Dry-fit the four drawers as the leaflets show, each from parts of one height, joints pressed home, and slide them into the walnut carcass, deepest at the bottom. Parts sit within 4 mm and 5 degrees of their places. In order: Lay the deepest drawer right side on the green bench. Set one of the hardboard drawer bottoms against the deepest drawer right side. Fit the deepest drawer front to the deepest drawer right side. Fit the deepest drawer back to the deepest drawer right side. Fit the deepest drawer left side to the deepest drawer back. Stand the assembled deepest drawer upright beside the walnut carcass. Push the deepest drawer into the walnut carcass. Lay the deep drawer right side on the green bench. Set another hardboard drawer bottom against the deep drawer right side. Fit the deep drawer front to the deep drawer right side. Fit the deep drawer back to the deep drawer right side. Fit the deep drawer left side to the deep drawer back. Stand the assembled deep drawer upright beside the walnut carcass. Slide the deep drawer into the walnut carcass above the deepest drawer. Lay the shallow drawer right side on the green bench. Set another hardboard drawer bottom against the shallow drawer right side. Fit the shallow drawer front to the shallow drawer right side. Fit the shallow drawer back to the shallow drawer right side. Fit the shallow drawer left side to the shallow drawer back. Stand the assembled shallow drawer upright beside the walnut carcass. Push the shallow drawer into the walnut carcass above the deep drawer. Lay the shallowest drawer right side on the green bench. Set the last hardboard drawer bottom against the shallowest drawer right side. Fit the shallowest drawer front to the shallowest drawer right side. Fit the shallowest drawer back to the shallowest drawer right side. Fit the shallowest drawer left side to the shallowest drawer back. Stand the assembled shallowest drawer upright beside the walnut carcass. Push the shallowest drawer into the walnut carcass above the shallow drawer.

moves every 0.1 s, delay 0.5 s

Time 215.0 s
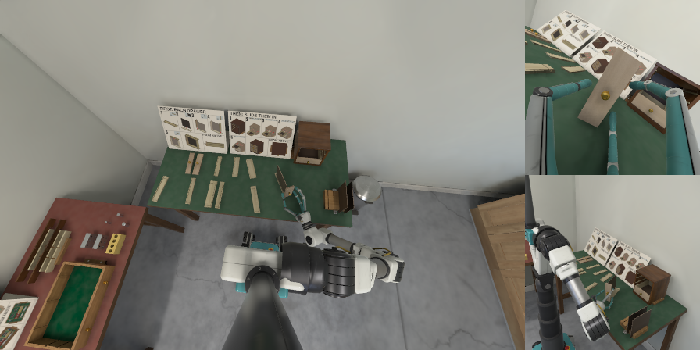C566 R542778344463500593593498537079t500450700i538522700m463523699e624716244

R480490457477484504500
R471493462472481504500
R465494467470480502500
R461495472469479501500
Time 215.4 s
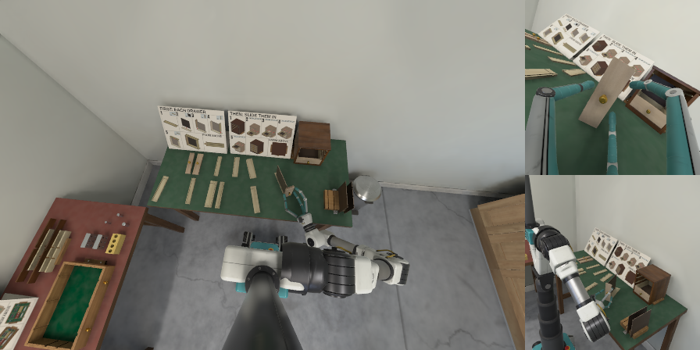C566 R542772338461502592592500539076t500455700i538522700m462522699e629710241

R458495477469479499500
R460496486472482496500
R464494493479484496500e496506502
R467493498484487496500e492519496
